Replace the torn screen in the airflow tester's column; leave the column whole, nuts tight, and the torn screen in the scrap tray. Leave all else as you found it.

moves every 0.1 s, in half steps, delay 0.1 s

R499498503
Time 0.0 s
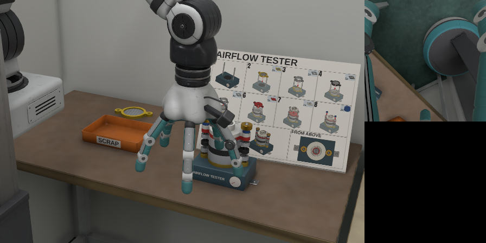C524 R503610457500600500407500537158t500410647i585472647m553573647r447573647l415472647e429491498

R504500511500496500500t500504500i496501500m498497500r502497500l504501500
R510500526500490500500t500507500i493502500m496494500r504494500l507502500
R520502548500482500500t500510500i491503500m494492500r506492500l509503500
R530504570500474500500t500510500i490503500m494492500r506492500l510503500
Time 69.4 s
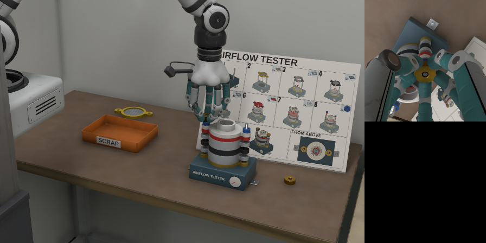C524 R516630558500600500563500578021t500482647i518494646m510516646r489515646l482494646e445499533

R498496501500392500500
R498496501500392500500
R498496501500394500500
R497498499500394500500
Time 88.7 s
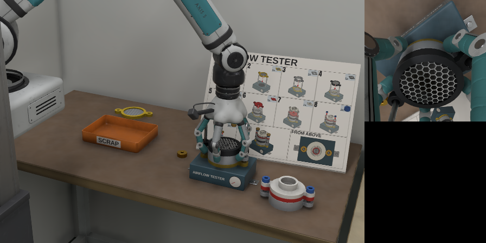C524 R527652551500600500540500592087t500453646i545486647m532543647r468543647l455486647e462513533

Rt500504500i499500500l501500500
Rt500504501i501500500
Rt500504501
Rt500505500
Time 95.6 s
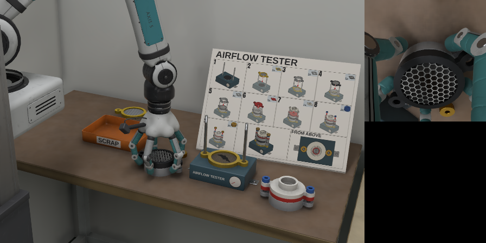C524 R485666558500600500539500592097t500450646i549485646m535549647r465549647l451484646e453508542

Rm503504500r497504500
R499496498m501501500r500501500
R497482499m499499500r501499500
R497464499i501500500m499498500r502498500
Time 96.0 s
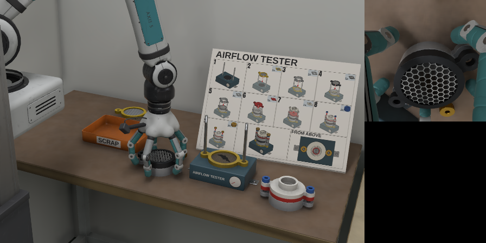C524 R485665558500600500539500592116t500439646i558481646m540555647r460555647l442481647e453508542

R502438499m498497500r502497500
R509418501r502497500
R525410506m498497500
R545412513r502498500
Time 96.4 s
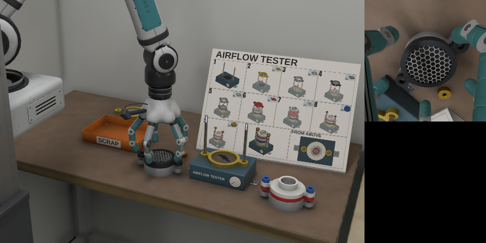C524 R486653558500600500539500592112t500439646i558481646m539553647r462553647l441481646e444500538

R566424518m498498500r501498500
R579434518
R584438508
R583438495
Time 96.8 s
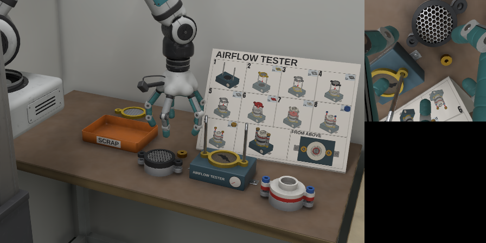C524 R499637561500600500539500592109t500438646i558481646m537551647r463551647l441481646e439496535

R582438481499502498500
R578440467
R568450460
R560466459
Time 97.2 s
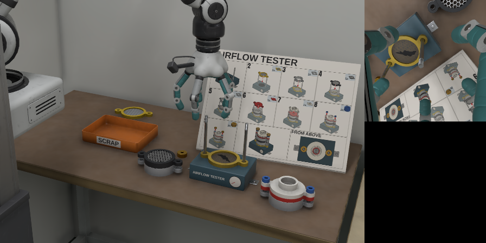C524 R516624558500600500540500592108t500438646i558481646m536551647r463551647l441481646e442497532

R543500467
R528534479
R514568491
R503590497
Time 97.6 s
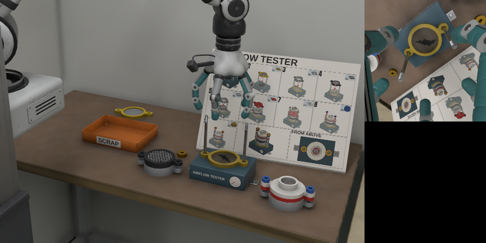C524 R527623551500600500540500592108t500438646i558481646m536551647r463551647l441481646e448500530

R497602499
R497600499
R497590499
R497574499
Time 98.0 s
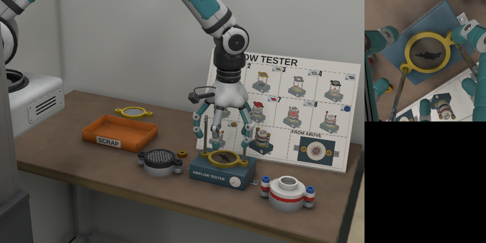C524 R527644551500600499540501592108t500438646i558481646m536551647r463550647l441481646e458509532

R497552499
R497530499502500499500t500502500i498501500m499498500r501499500l502500500
R497514499t500505500i495502500m497496500r503496500l505501500
R497504499m497496500
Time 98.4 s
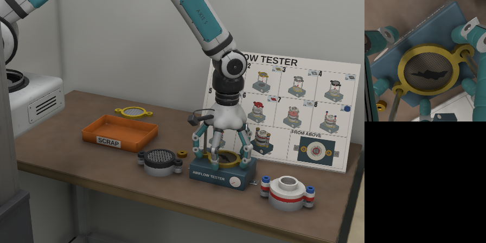C524 R527657551500600500540500592108t500439646i558481646m536550647r463550647l441481646e464516534

Rt500505500i495501500m497496500r503496500l505502500
Rt500505500i495501500m497496500r503496500l505502500
Rt500505500i495501500m497496500r503496500l505502500
Rt500505500i495502500m497496500r503496500l505502500
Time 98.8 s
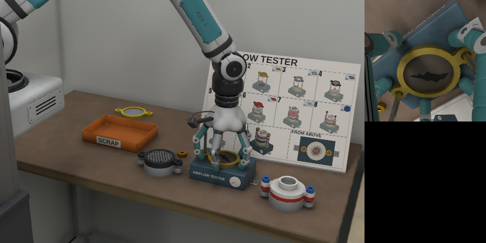C524 R527657551500600500540500592097t500445646i553483646m533546647r466547647l446482646e464516534

Rt500505500i495502500m497496500r503496500l505501500
Rt500505500i496502500m497496500r503496500l505501500
Rt500504500i496501500m500499500r503496500l505501500
Rt500504500i496501500r499500500l504502500
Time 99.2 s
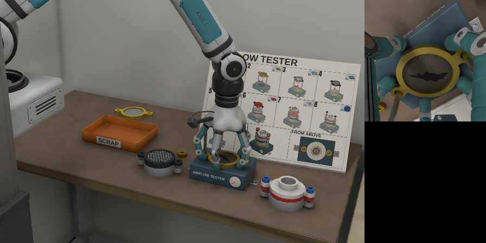C524 R527657551500600500540500592088t500451646i548485646m531543647r469543647l451484646e464516534

Rt500504500i496501500r500501500l504502500
Rt500504500i496501500l504502500
Rt500504500i496501500l505501500
Rt500504500i501500500l505501500
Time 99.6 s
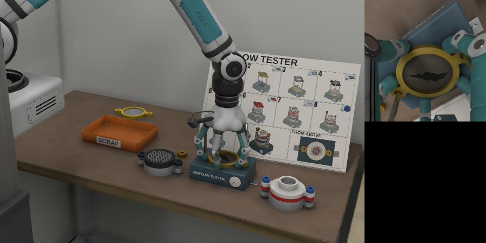C524 R527657551500600500540500592084t500457646i544486646m531543647r468544647l455486646e464516534

Rt500504500i501500500l500499500
Rt500502499i495502499m496495499r503495499l505501499
Rt500506498i488504497m493490498r506490498l510503497
Rt500509497i484505496m490486497r509486497l515505496
Rl514505497
Ri487505497
hold
R497496499
R498490501r509488498
R498480501
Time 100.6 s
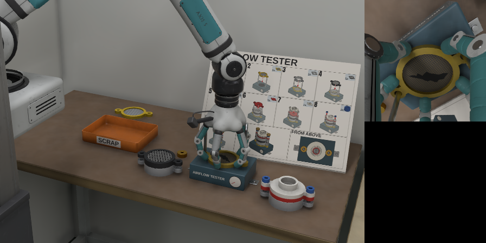C524 R527657551500600500540500592081t500459646i542486646m530542646r469542646l457486646e464516534

R498468501
R497450499
R497434499
R499422498
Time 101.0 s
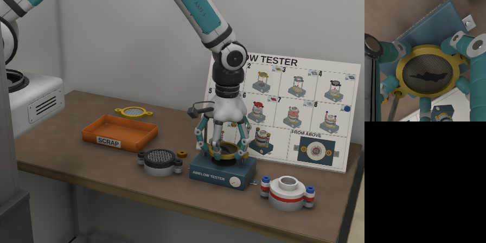C524 R527649551500600500540500592081t500459646i542486646m530542646r469542646l457486646e461513533

R499418498l513506497
R497422499
R497430499
R497446499
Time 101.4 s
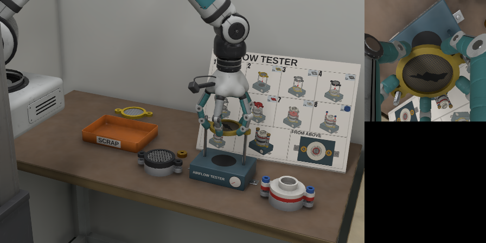C524 R527633551500600500540500592081t500459646i542486646m530542646r470542646l457486646e453505531

R500462500
R500482500
R497494499
hold
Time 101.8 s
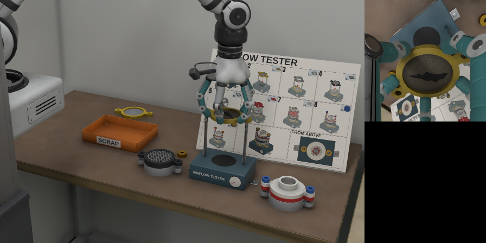C524 R527626551500600500540500592081t500459646i542486646m530542646r470542646l457486646e449501530

hold
R494482502
R486470509
R466470523
R442482540
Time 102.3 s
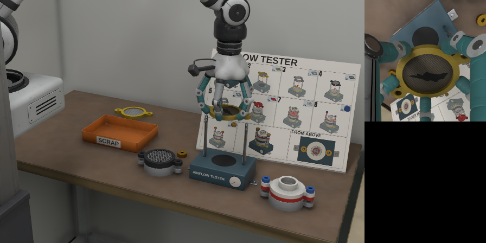C524 R526623552500600500540500592081t500459646i542486646m530542646r470542646l457486646e447500530

R423490556
R413496564
R409498565
R409498565
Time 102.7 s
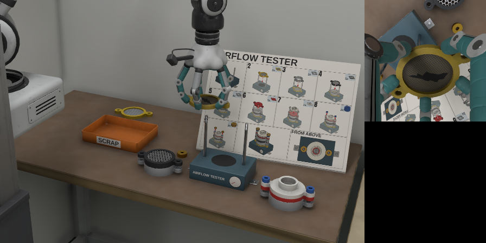C524 R512621563500600500540500592081t500459646i542486646m530542646r470542646l457486646e438495533

R408498563i487506497m492488498l513507497
R411498565
R411498565
R409498565
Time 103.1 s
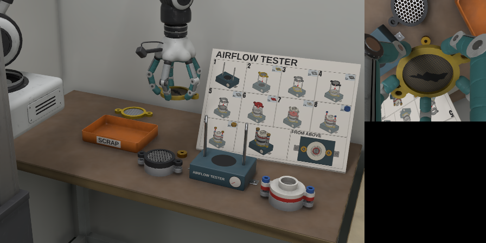C524 R492621577501600500540500592081t500459646i542486646m531542646r470543646l457486646e428491536

R411498565
R411500565
R411502565501498502500
R412510562
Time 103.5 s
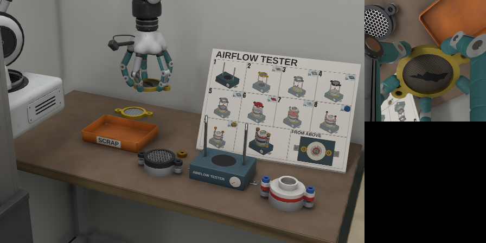C524 R473621592501600500540500592081t500459646i542486646m531542646r470543646l457487647e420489539

R423534556i487507496r507487497l513506496
R436562547
R462586529
R481600513
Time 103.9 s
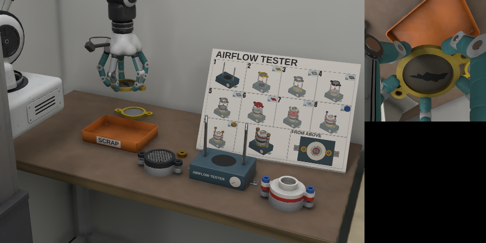C524 R457628604500600499540500592081t500459646i542486646m531542646r470543646l457487646e418491547

R494604502
R499596498
R501572497
R501544497
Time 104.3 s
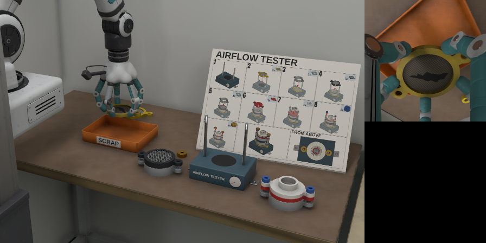C524 R454650606500600499539501592081t500459646i542486646m531542646r470543646l457487646e426501561

R499520496
hold
hold
hold
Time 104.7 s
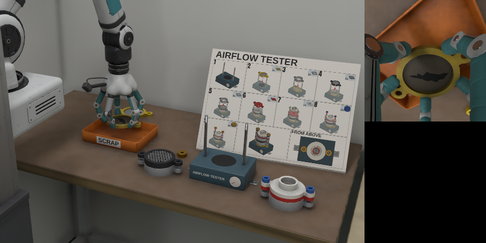C524 R454657606500600500540500592081t500459646i542486646m531542646r470543646l457487646e428504565

hold
hold
R504498499
hold
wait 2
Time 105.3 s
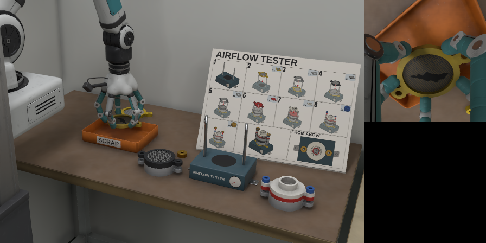C524 R454656606500600500540500592081t500459646i542486646m531542646r470543646l457487646e428504565

R499512496
R499528496
R499540496
R501542497
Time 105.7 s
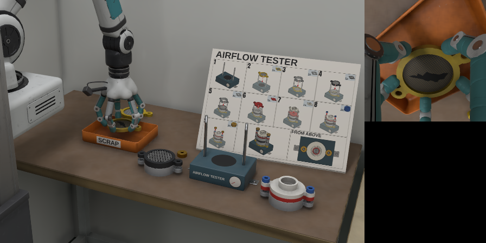C524 R454661606500600500540500592081t500459646i542486646m531542646r470543646l457487646e429506567

R501534497
R499522498t500506498i491505497m493490498r506490498l510505497
R499508498t500502500i497502500m498497500r502497500l503502500
Rt500499500i501500500m501500500r500501500l499500500
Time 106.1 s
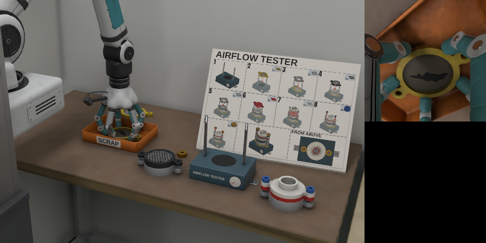C524 R454667606500600500540500592081t500459646i543486646m531542646r469543646l457486646e432511571

R501496497
Rt500499500i501500500m500501500r499500500
Rt500499500m500501500r499500500l499500500
Rt500497500i503499500m501502500r498502500l497499500
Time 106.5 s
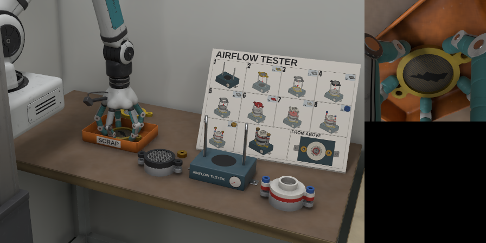C524 R454667606500600500539500592085t500457646i544486647m532544647r469544647l456486647e432511571

Rt500496500i504499500m503503500r497503500l496499500
Rm502502500r498502500
R499496498t500495500i502499500m501501500r499500500l498499500
R499484498m499499500r501499500
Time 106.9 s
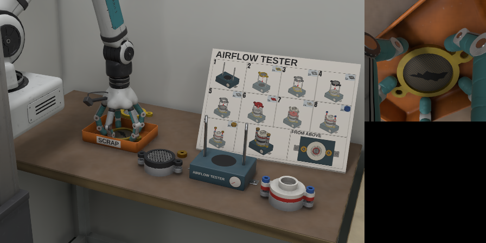C524 R454667606500600500539500592092t500453646i547485647m534546647r466547647l452485647e432511571

R499466498t500496500m499498500r501498500
R500442500m498498500r502498500
R502426506t500496500i503499500m499500500r501500500l497499500
R503430520500498500500t500494500i506498500m502503500r498503500l494498500
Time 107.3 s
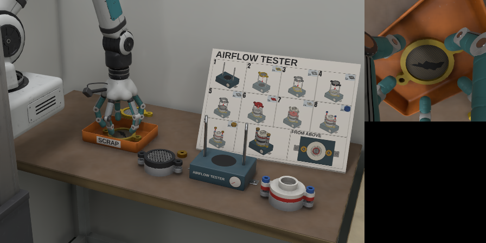C524 R454658606500600500539500592092t500449646i548484647m533545647r467545647l452485647e430506567

R504448541500494500500t500491500i509497500m505506500r495506500l491497500
R507478566500490500500t500491500i509497500m505507500r495507500l491497500
R511504583500488500500m503504500r497504500
R513518593500488500500m501501500r499501500
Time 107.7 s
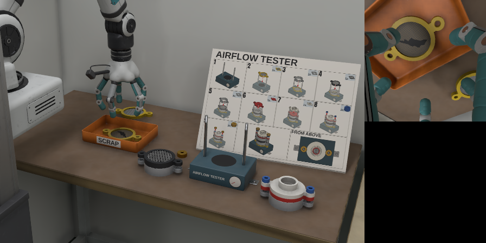C524 R455650617500600500535500594108t500440646i557482647m537550647r463551647l443482647e426503565

R512522596500488500500r501499500
R512524596500488500500
R511524594502488499500
R510524586502488499500
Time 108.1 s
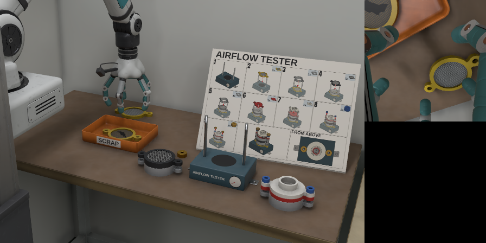C524 R458655638500600499526501597109t500438646i559481647m537551647r464551647l441481647e428514576

R508524569502490499500
R507526542
R502524518503498501500
R501514504
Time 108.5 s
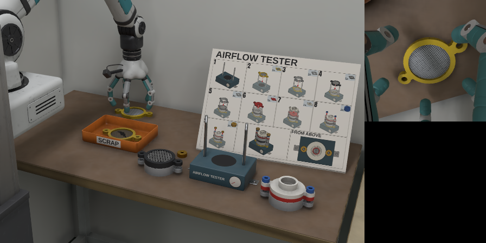C524 R460661651500600499520501598109t500438646i559481647m537551647r464550647l441481647e429525585

hold
hold
hold
R499508498
R499516498
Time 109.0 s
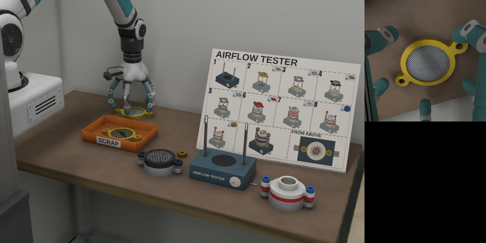C524 R460662651500600500520500598109t500438646i559481647m537551647r464550647l441481647e430527586

R499520498
R501518497
R501518496
R501514497t500502500i498501500m499499500r501499500l502500500
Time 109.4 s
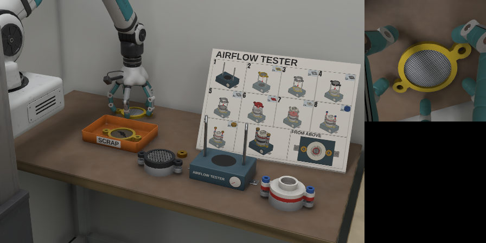C524 R460666651500600500520500598109t500438646i559481647m537551647r464550647l441481647e430529587

R499508498t500505500i495502500m497496500r503496500l505501500
R499504498t500505500
Rt500505500i495501500m497496500r503496500l505502500
Rt500505500i495501500m497496500r503496500l505502500
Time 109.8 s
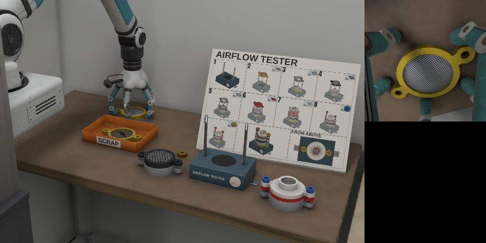C524 R460668651500600500520500598102t500442646i555482647m535548647r465548647l444482647e430531588

Rt500505500i495501500m497496500r503496500l505502500
Rt500505500i495502500m497496500r503496500l505502500
Rt500505500i495502500m497496500r503496500l505502500
Rt500505500i495502500m497496500r503496500l505502500
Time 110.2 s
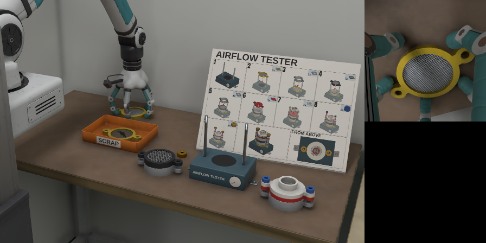C524 R460668651500600500520500598093t500447646i550483647m533545647r468545647l448483646e430531588

Rt500504500i495502500m497496500r503496500l505501500
Rt500505500i495502500m497496500r503496500l505501500
Rt500504500i495502500m497496500r503496500l505501500
Rt500504500i501500500m497496500r500499500l505502500
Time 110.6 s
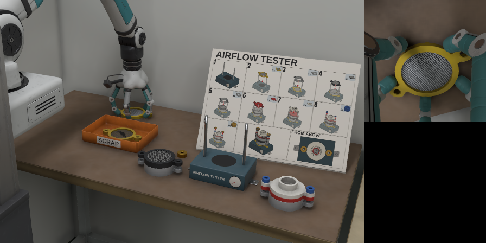C524 R460668651500600500520500598084t500453646i545485647m530542647r470542647l453484647e430531588

Rt500499500i501500500m500500499l501501500
Rt500503499i494502499m496495499r504495499l505502499
Rt500507498i487504497m493490497r507490497l510503497
Rt500511498i484505496m490487497r510487497l514505497
Rt500510498
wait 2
R501484497
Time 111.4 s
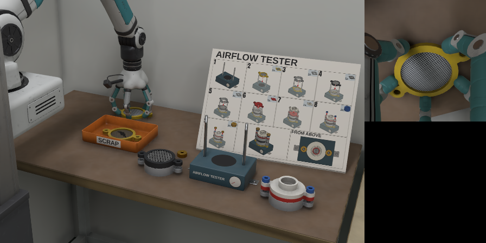C524 R459668651500600500520500598079t500456646i543486646m529540646r471540646l455485646e430531588

R501470497
R501462497500500500500
R499464498
R500476500
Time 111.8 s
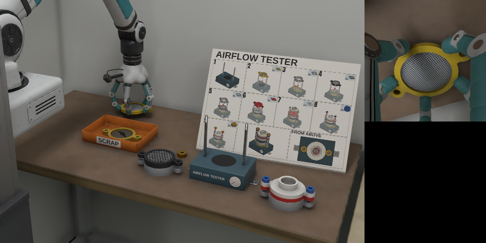C524 R460663651500600500520500598079t500456646i543486646m529539646r471540646l455485646e430528586

hold
hold
R501482497
R501462497
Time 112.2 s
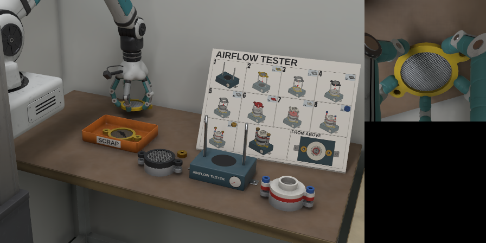C524 R459661651500600500520500598079t500456646i543486646m529539646r471540646l455485646e429526585

R501432497
R499410498
R501394497i486506496l514504496
R504392492
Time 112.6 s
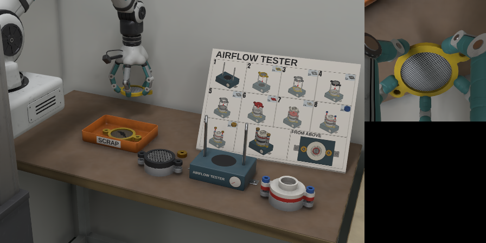C524 R459646651500600500520500598079t500456646i543486646m529539646r471540646l455485646e427518581

R513396478
R525408463500502500500
R542432440500504500500
R554458421498506501500
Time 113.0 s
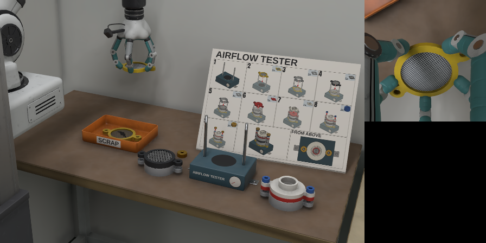C524 R463625646500600501521499598079t500456646i543486646m529540646r471540646l456485646e424507571

R561480412498506501500
R563494409500506500500
R562498407500504500500
R562498407500504500500
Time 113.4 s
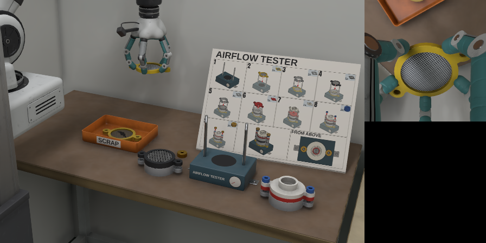C524 R476621627500600500525500597079t500456646i543486646m529540646r471540646l456485646e427500560

R563498409497506499500
R563498409497506499500
R563500409500506500500
R562500407500506500500
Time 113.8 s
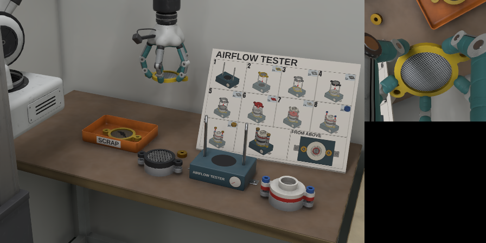C524 R489621608500600500529500596079t500456646i543486646m529540646r471540646l456485646e431497551

R562498407499506498500
R560498408499506498500
R561498410500506500500
R561498410498506501500
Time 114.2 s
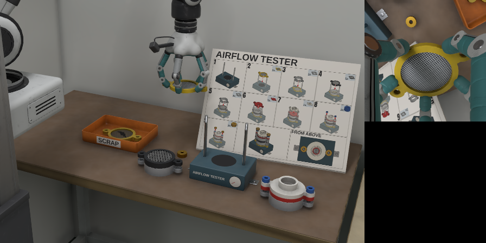C524 R503621588500600501533499594079t500456646i543486646m529540646r471540646l456485646e435496543

R563498409497506499500
R563498409499506498500
R560498408
R559498410500504500500
